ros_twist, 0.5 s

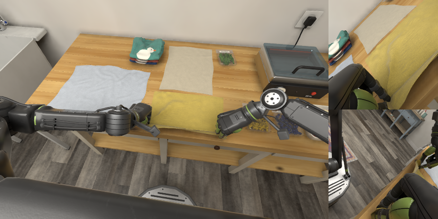R 384 -180 860, 1 6 -100, -37 93 5, 0, tips 14 39 126, 17 50 125, 7 45 63, -10 43 56, -22 42 51. L 401 126 861, 5 -2 -100, -98 21 -5, 0, tips 13 -38 125, 18 -50 125, 7 -45 64, -10 -43 56, -22 -42 51. Base. Head 8 56. Camera 106 10 1426, 55 8 -83, 14 -99 0

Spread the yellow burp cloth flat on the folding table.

right_twist: {linear: {x: 0.000, y: 0.000, z: 0.000}, angular: {x: 0.00, y: 0.00, z: 0.00}}
right_gripper: {position: 0.016}
right_thumb: {thumb_x: -0.004, thumb_y: -0.071, thumb_z: 0.011}
right_index: {index_x: -0.012, index_y: 0.077, index_z: 0.016}
right_middle: {middle_x: 0.000, middle_y: -0.001, middle_z: 0.017}
right_ring: {ring_x: 0.001, ring_y: -0.005, ring_z: 0.015}
right_little: {little_x: 0.001, little_y: -0.005, little_z: 0.015}
left_twist: {linear: {x: 0.000, y: 0.000, z: 0.000}, angular: {x: 0.00, y: 0.00, z: 0.00}}
left_gripper: {position: 0.015}
left_thumb: {thumb_x: -0.001, thumb_y: 0.045, thumb_z: 0.005}
left_index: {index_x: -0.008, index_y: -0.055, index_z: 0.008}
left_middle: {middle_x: 0.000, middle_y: 0.002, middle_z: 0.022}
left_ring: {ring_x: 0.000, ring_y: 0.006, ring_z: 0.019}
left_little: {little_x: 0.000, little_y: 0.003, little_z: 0.009}
cmd_vel: {linear: {x: 0.000, y: 0.000}, angular: {z: 0.000}}
head: {pan: 0.00, tilt: 0.00}
